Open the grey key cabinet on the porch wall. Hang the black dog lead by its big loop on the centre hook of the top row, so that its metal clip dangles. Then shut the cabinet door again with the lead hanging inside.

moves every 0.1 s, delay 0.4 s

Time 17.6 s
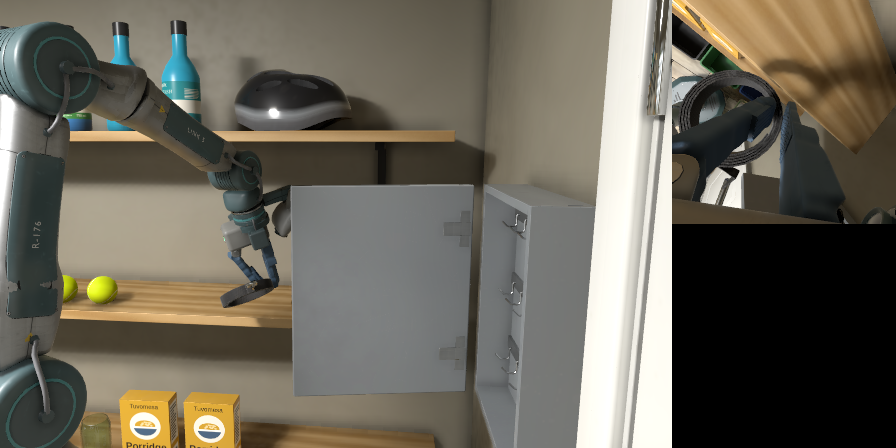C509 R468571506521593530590469531012e410477410

R497494462484488495500
R498494463484488496500
R499494464484487496500
R500493465484487496500
R501493466484488496500
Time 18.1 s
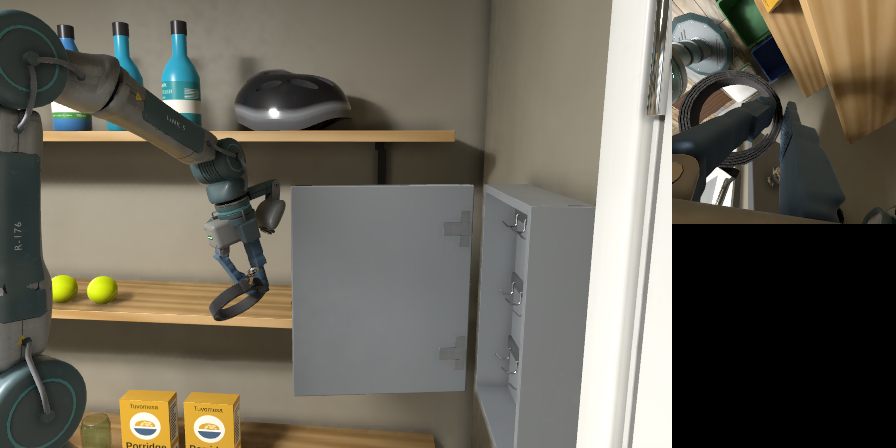C509 R466569486527596511576472558012e405476401

R502493467484488496500
R504493468484487497500
R505492469485487498500
R506492470485488498500
R507492471484488497500
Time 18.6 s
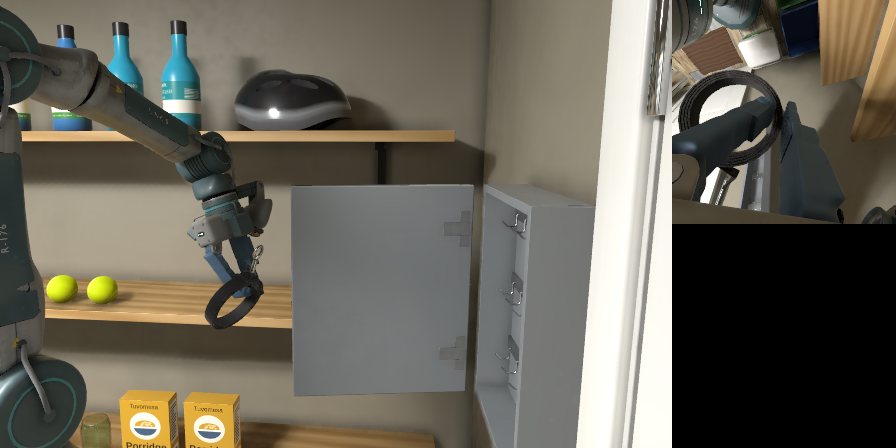C509 R466566468534594492559486580012e401476394

R507492472484488498500
R508492473484488499500
R509491474484488499500
R510491475484488499500
R510491476484488499500
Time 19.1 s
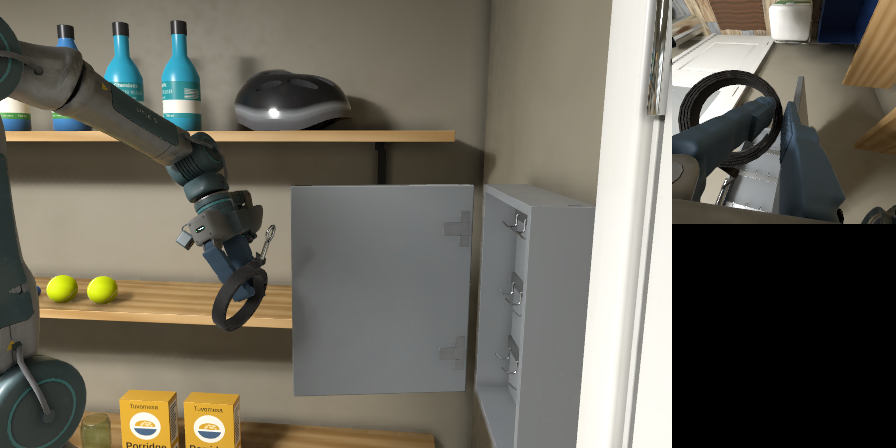C509 R469563453543587476538507592012e399476390

R511491476484488499500
R511490477484488499500
R511490478483489500500
R512490478483490500500
R513490479483490500500
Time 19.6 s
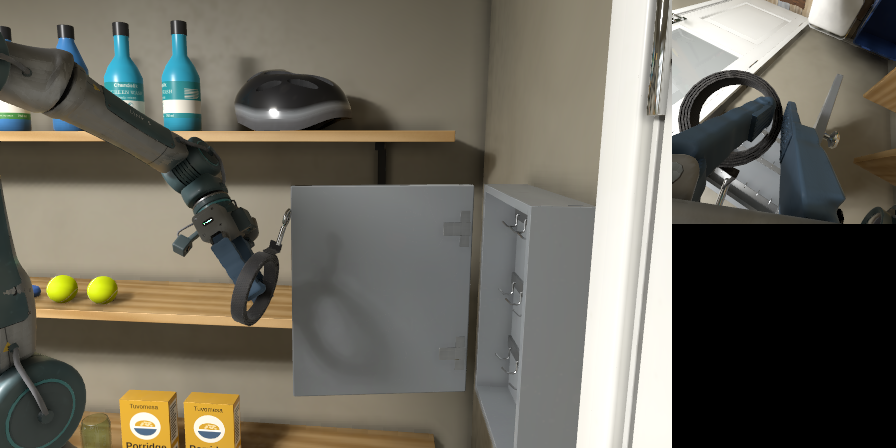C509 R474559440551577463517534593012e397477387

R513490480483489500500
R513489480483489500500
R514489480483490500500
R515489482483491500500
R517490484483491501500
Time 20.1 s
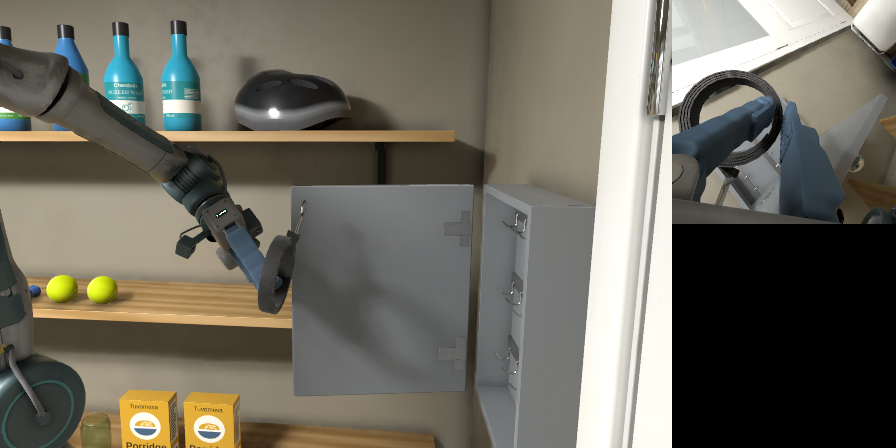C509 R481555428560564453499560580012e395477385

R517489485482491501500
R517488484482492501500
R518488485482492501500
R518488486482492501500
R518488488482492500500
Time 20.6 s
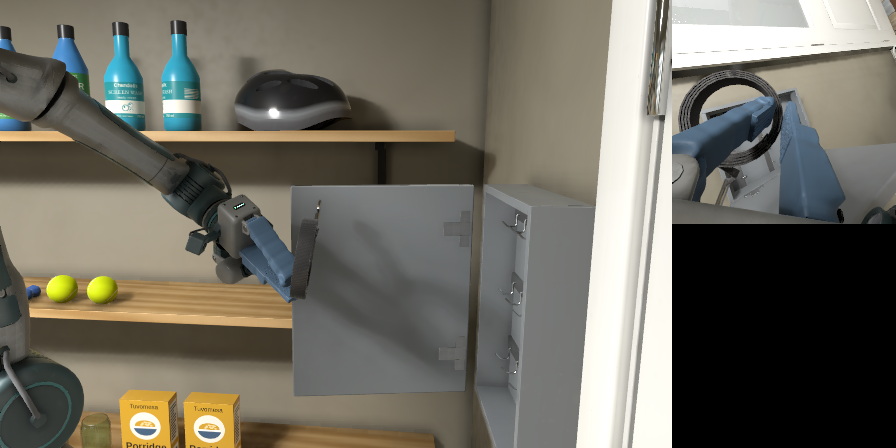C509 R490550419569549447485581556012e394477385

R518489489482493501500
R519489489482493501500
R519489490482493501500
R518488491481493501500
R518489492481493501500
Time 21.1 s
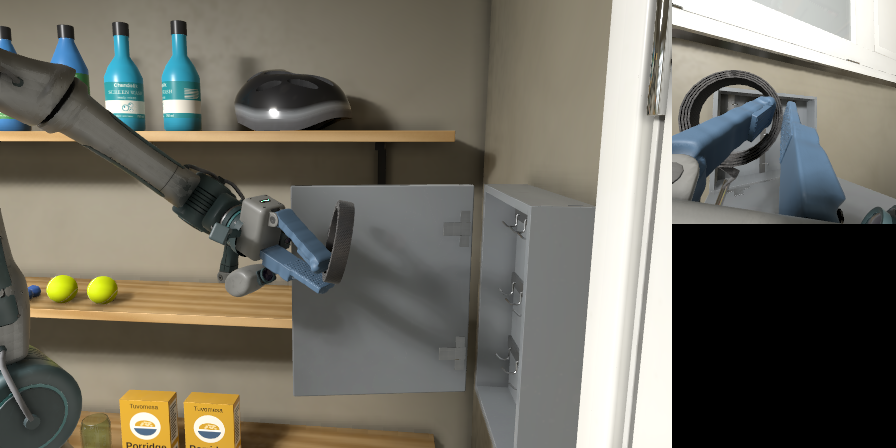C509 R500544412576533444477594524012e394477388

R518490492481494501500
R518490493482494500500
R518490494482494500500
R518491495481494500500
R517491496481495500500
